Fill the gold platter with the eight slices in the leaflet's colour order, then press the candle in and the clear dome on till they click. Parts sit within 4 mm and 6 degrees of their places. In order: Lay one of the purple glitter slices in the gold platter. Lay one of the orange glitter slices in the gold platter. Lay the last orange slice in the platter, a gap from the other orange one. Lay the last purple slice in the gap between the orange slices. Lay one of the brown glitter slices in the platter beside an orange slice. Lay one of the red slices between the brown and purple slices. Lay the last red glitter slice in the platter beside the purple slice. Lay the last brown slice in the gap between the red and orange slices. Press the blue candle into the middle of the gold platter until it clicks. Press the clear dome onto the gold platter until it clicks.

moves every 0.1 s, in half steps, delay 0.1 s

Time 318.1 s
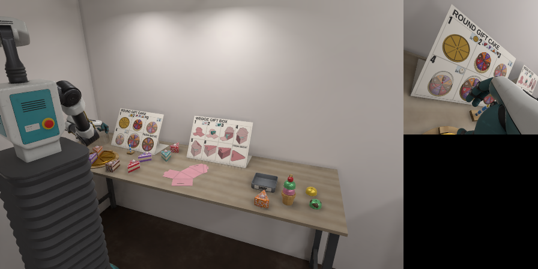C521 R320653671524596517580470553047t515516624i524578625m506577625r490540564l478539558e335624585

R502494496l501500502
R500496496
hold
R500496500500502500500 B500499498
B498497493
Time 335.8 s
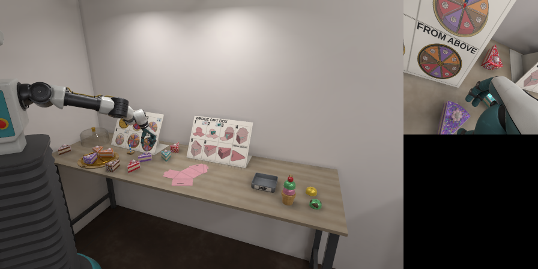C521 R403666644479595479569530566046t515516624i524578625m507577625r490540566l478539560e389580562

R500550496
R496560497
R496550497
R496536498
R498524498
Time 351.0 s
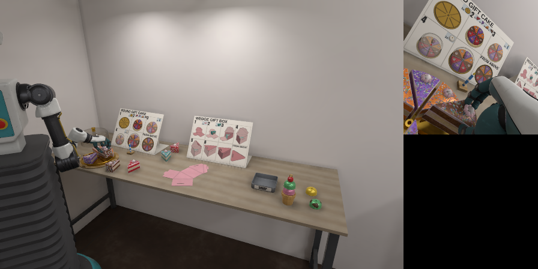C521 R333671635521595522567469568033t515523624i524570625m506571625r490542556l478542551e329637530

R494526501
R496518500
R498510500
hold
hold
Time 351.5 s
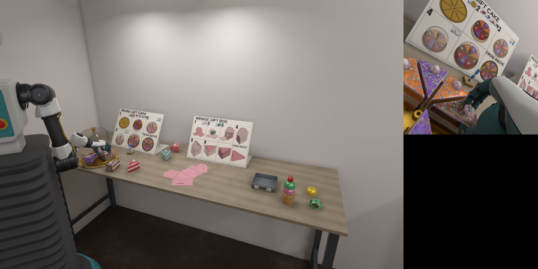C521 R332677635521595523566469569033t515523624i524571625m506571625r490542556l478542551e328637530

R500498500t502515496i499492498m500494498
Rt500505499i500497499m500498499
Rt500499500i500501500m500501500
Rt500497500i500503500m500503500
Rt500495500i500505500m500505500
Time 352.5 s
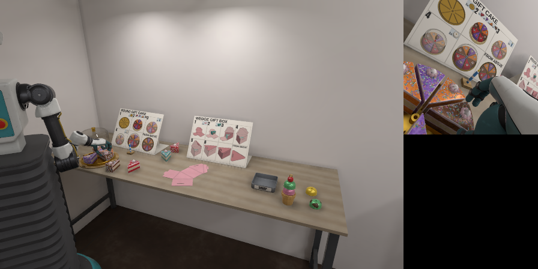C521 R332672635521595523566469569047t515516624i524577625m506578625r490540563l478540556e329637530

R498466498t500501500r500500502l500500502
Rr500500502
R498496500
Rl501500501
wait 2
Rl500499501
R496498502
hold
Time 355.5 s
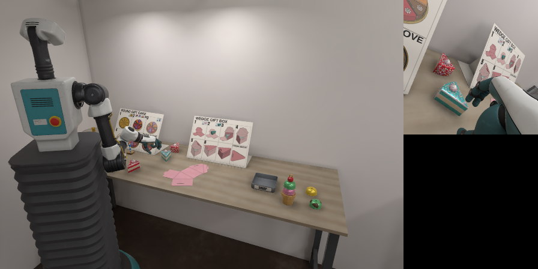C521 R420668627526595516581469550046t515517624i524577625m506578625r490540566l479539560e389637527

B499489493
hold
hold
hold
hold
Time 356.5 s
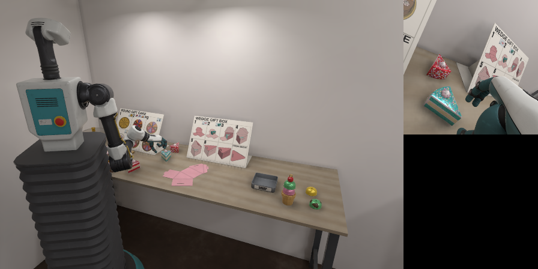C521 R426667635523596519574471560046t515517624i524577625m506578625r490540566l479539560e399637533

R517480627500442500500
R541486622500446500500
R567496607502456498500
R584500591502464498500
R581504569502478500500
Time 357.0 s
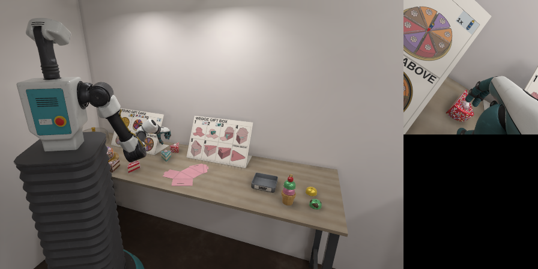C521 R432664662514596526545471585046t515517624i524577625m506578625r490540566l479539560e411631549

R569502550502488500500
R539500525
R515496508502498500500
hold
hold
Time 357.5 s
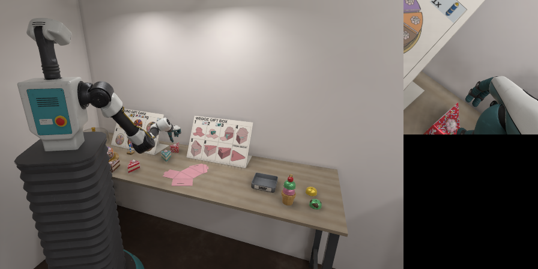C521 R446665673511595528535470589046t515517624i524577625m506578625r490540566l479539560e418625559

hold
R498498498
hold
hold
R498498496
hold
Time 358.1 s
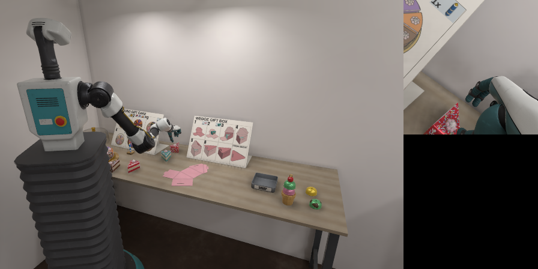C521 R446665673511595528535470589046t515517624i524577625m506578625r490540566l479539560e418625559

hold
hold
R496524500
R496552502
R494564501
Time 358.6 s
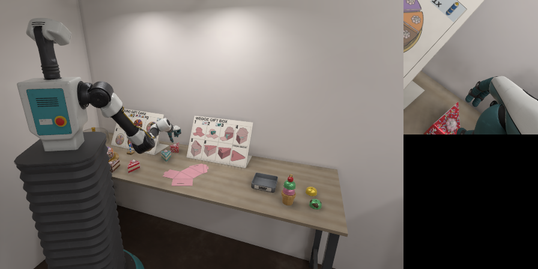C521 R446667673511595528535470589046t515517624i524577625m506578625r490540566l479539560e418626559

R496550500
R498534498
R498524498
R498512498
hold
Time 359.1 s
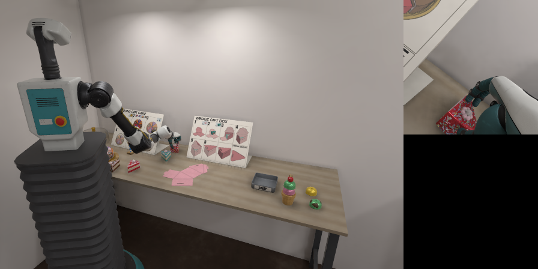C521 R446679673511595528535470589046t515517624i524577625m506578625r490540566l479539560e413627561

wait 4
R500494498
hold
R500494498
hold
hold
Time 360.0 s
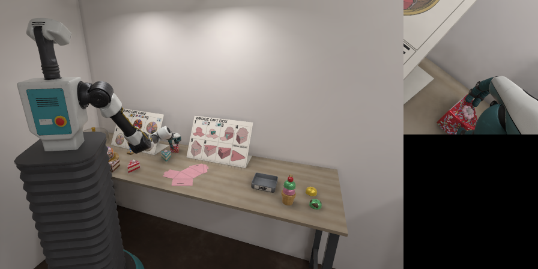C521 R446680673511595528535470589046t515517624i524577625m506578625r490540566l479539560e413627561

Rt500512500i500488500m500488500
hold
Rt500511500i500489500m500488500
Rt500503499i499498499m500500499
Rt501510497i499496498m500499498r500500497l500500498
Rt502517495i498493497m500496497l501500497
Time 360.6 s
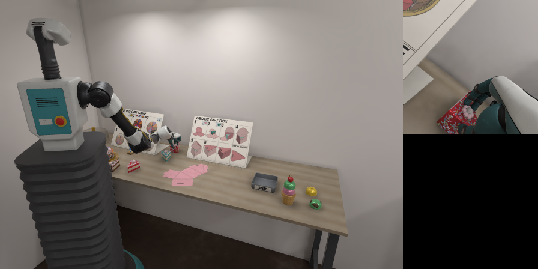C521 R446679673511595528535470589030t515524625i524569626m506568625r490540566l479539560e413627561

R498498500i499492498m500494498r500500497
Rt501517496i499489498m500492498r500500497l501501497
Rr500500497
Rt501518495i498488497m500491497r500500497l500500498
Rr500500497l500500498
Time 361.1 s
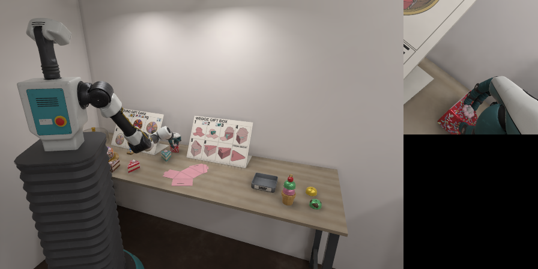C521 R446680673511595528535470589028t515526624i525569626m506568625r490540561l479540555e413627562

Rt502519495l500500498
R500496498m500492498r500501498l500501498
R500494498r500501498l500501498
R500486498
R498474498
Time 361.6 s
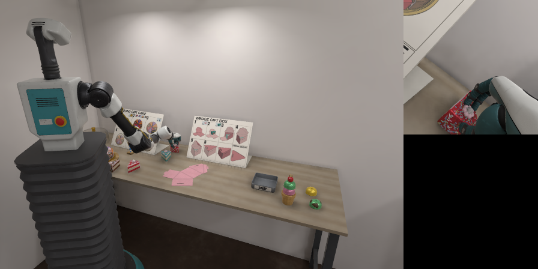C521 R446679673511595528535470589028t515525624i524568625m506568625r490541557l478541552e413627561

R496452497502500498500r499501499l500501499
R493430489504498498500
R481410472506492497500
R464398450508486497500r500502499
R445410426506478497500
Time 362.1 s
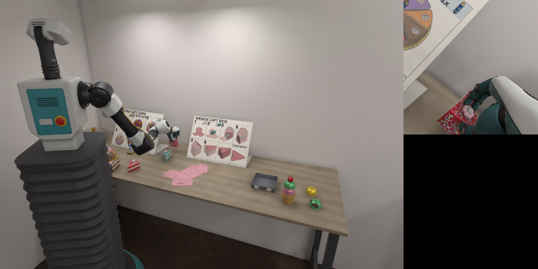C521 R443662669511594532530466589028t515525624i524568625m506568625r490542556l478542551e421626551

R430440406502468500500
R420468391498460500500
R414488386494456499500
R419502393492456499500
R433520411492460503500
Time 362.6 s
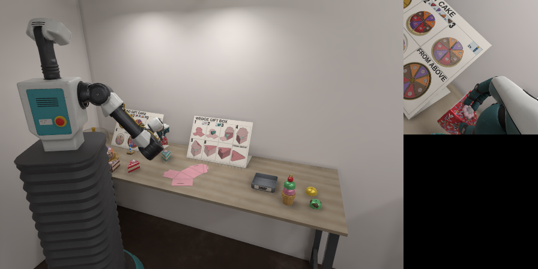C521 R426654646504594533505466594028t515525624i524568625m506568625r490543556l478542551e434620530

R456526439495470505500
R478520468
R493506491498494500500
hold
hold
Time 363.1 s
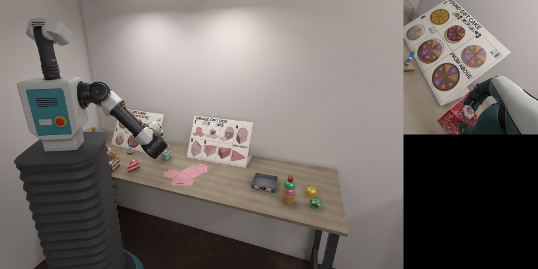C521 R419658635497595531489469595028t515525624i524568625m506568625r490543556l478542551e440613520

hold
hold
R496500502
hold
R497500504
hold
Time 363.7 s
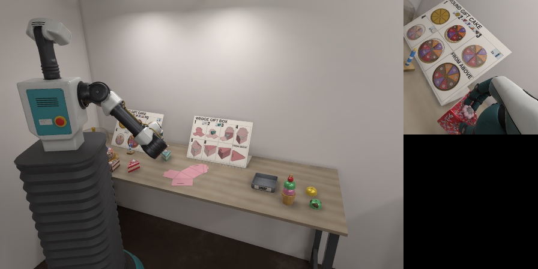C521 R419659636497595530489470595028t515525624i524568625m506568625r490543556l478542551e440613520

hold
hold
B500502501
B498508505
R496498500 B496518510
B494528516
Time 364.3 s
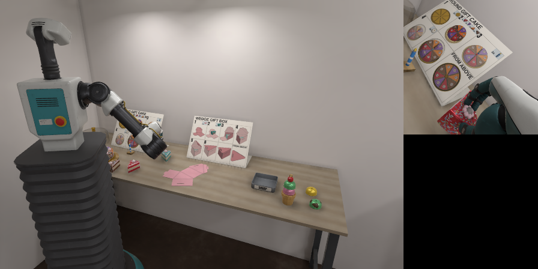C521 R417659636497595530488470595028t515525624i524568625m506568625r490543556l478542551e437614521

B493538522
B491545526
B489552530
B488556533
B487559535
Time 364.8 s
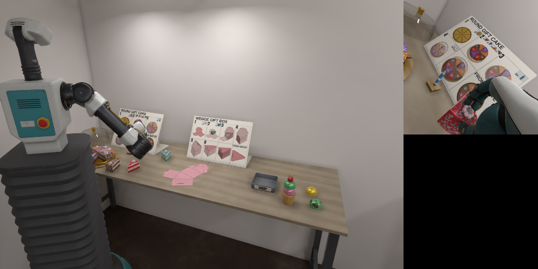C521 R389659635495595530481470593028t515525624i524568625m506568625r490543556l478542551e419614522

B487559535
B487558534
B488555532
B489551529
B491544525
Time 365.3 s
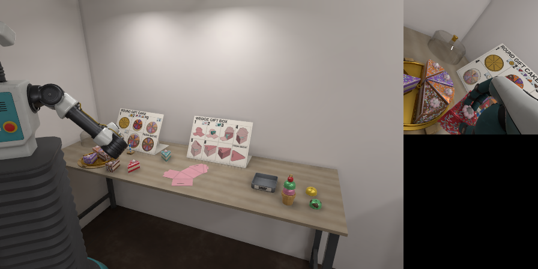C521 R343659629491595529469470590028t515525624i524568625m506568625r490543556l478542551e386614520

B493535521
B495526516
B497516510
hold
hold
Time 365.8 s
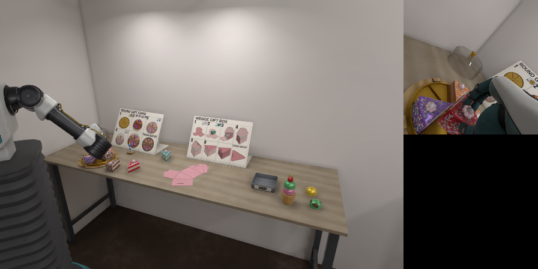C521 R323659624489595528463470588028t515525624i524568625m506568625r490543556l478542551e375613519

hold
hold
hold
R493526495498498498500
R497556492496496498500
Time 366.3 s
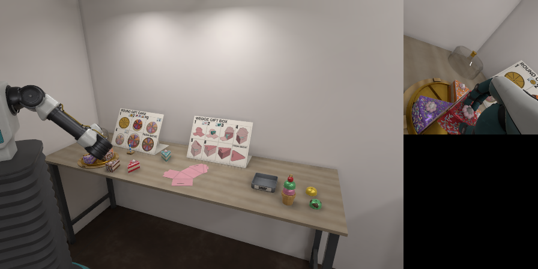C521 R324659625489595528464470588028t515525624i524568625m506568625r490543556l478542551e375614519

R499570494
R500560498
R498546502
R497536504
R497524504
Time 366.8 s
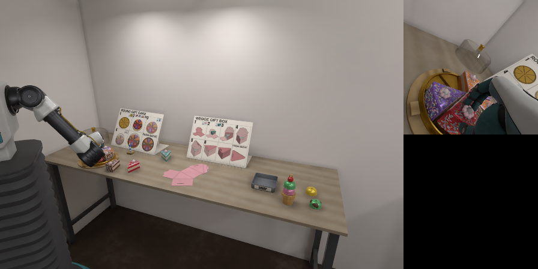C521 R324673623489596526462472588028t515525624i524568625m506568625r490543556l478542551e366622516

R498520500
R500516498t503520494i499490497
hold
hold
hold
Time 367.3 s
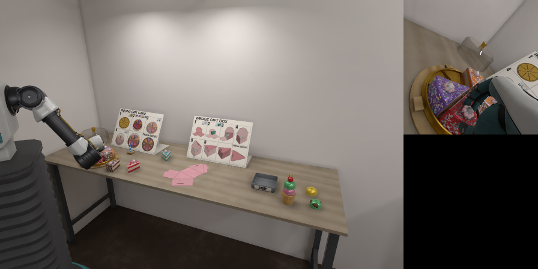C521 R324677624489596527462471588027t516525624i524568625m506567625r490543556l478542551e363624515

R496496500t501510498i499495499m500497499
R494494499t499500500i499500500m500499500
Rt500498500i500502500m500502500
Rt500496500i500504500m500504500
Rt500492500i500508500m500509500r500499502l500499501
R498492500m500508500r500497503l501497503
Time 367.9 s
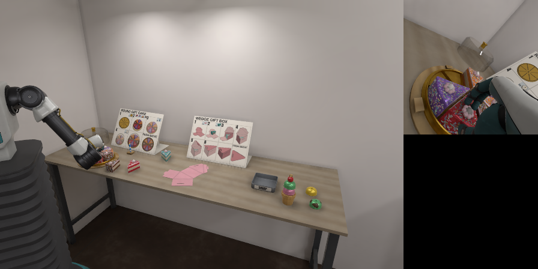C521 R323677624489596526462472588035t516522624i524572625m506571625r490543556l478542551e363624515

R500470500t500496500r500498506l501498505
R506446499498502498500r500499504
R540438501487516492500l500500502
R579450505476532487500r500500502l500500502
R599468516473550489500
